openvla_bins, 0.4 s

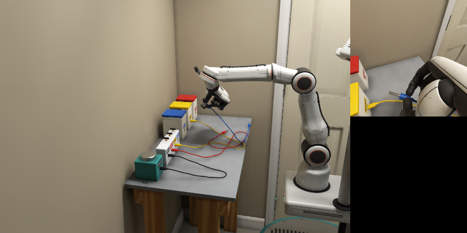R 182 -46 1809, -32 69 65, 84 -12 54, 0, tips 25 51 155, 27 79 157, 9 64 89, -15 61 79, -31 59 72. Base. Camera 1624, -4 -93 -36

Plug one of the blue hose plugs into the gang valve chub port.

100 147 89 118 73 118 1 128 128 128 128 128 128 128 128 128 128 128 128 128 128 128 128 128 128
